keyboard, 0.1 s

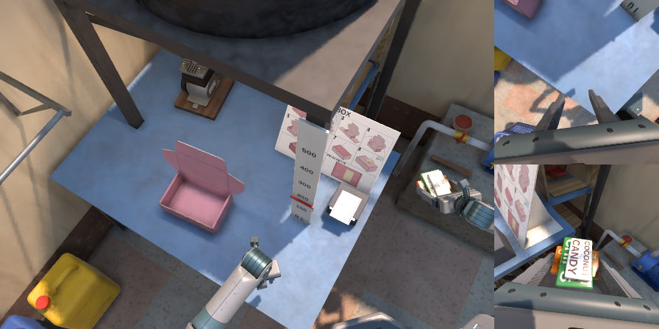R 583 1424 589, -14 73 67, 98 0 21, 109. L -53 1409 260, 0 100 -1, 97 1 24, 60. Base. Camera 1548, -6 89 44, 100 7 0

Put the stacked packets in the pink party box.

R> x5 B -10 20 -0.6
